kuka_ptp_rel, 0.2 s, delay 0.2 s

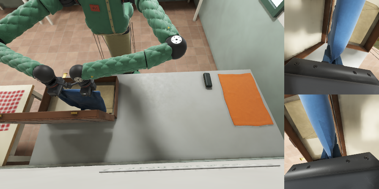R joints 76 53 -79 116 76 -90 -27, 721 -234 1142, 11 0 -99, 99 -2 11, 8. L joints 89 25 -94 106 81 -85 -10, 728 -54 1143, 11 0 -99, -99 3 -11, 8. Torso joints 858. Base. Camera 1096 262 1894, -44 -1 -90, 3 100 -2

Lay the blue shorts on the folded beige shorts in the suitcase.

R: PTP_REL {A1 -1.86, A2 1.05, A3 -0.95, A4 1.53, A5 -5.04, A6 3.32, A7 0.84}
R: GRIP(4.9)
L: PTP_REL {A1 -0.61, A2 -0.30, A3 -1.99, A4 1.23, A5 -4.86, A6 1.19, A7 2.95}
L: GRIP(4.3)
SET_torso({t1 0.8})
